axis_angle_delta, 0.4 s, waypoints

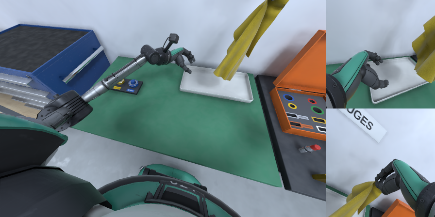R 626 -153 391, 56 3 -83, 83 4 56, 0, tips 15 32 123, 24 44 123, 6 41 122, -10 43 56, -22 42 51. L 622 33 134, 10 -74 -67, -99 -1 -13, 60, tips 15 -9 124, 24 -84 126, 6 -84 126, -10 -40 66, -21 -39 60. Base. Head 16 49. Camera 134 22 467, 52 18 -83, 27 -96 -4

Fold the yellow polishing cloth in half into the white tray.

right position: -0.6 0.4 0.7; rotation: -0.45 -0.82 0.34 0.6; thumb: 0.2 2.3 -0.9; index: -0.5 -1.0 -0.5; middle: -0.1 -0.8 -0.5; ring: -0.1 0.0 0.0; little: 0.1 -0.1 0.1
left position: -0.5 -0.3 -0.4; rotation: -0.90 0.35 -0.25 4.7; thumb: 0.0 0.0 0.0; index: 0.0 0.0 0.0; middle: 0.0 0.0 0.0; ring: 0.0 0.1 0.0; little: 0.0 0.0 0.0
head: -0.1 0.0
